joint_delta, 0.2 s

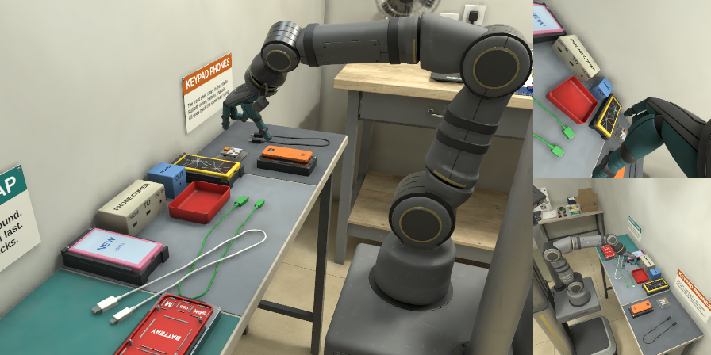R joints 1 -20 0 118 -27 50 17, 410 -66 1022, -5 -28 -96, 98 -21 1, 61, tips 13 -11 103, 13 89 104, 5 36 63. Torso joints 434. Base. Camera 68 742 1377, 31 -83 -46, -94 -35 0

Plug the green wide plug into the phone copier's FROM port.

R501499500502500499500501t500500500i500500500m500500500 T474 B500500500
